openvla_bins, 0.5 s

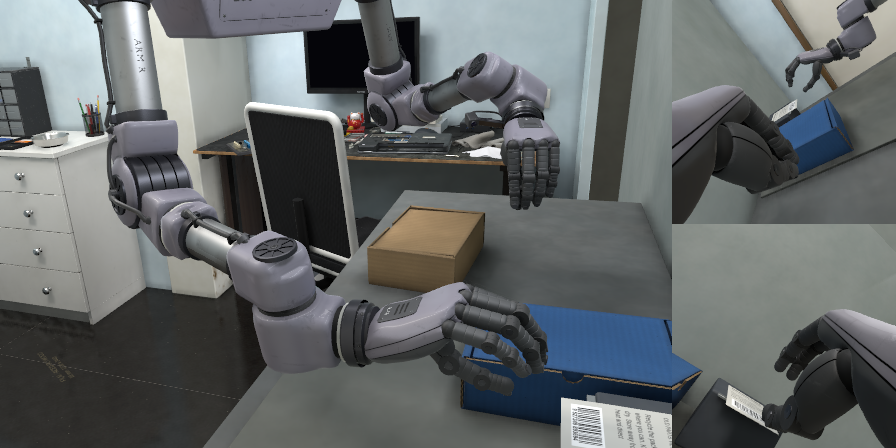R 170 133 557, 82 56 -10, 46 -76 -47, 36, tips 15 22 124, 23 72 125, 5 72 125, -13 73 122, -34 74 109. L 275 -37 893, -2 100 -7, 17 8 98, 0, tips 15 -41 124, 21 -51 126, 5 -50 125, -11 -51 122, -29 -52 109. Base. Camera 1297, -5 -94 -34

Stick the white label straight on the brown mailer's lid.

168 166 119 128 126 128 95 128 128 128 128 128 128 128 128 128 128 128 128 128 128 128 128 128 128 128 128 128 0 128 128 128 128 128 128 128 128 128 128 128 128 128 128 128 128 128 128
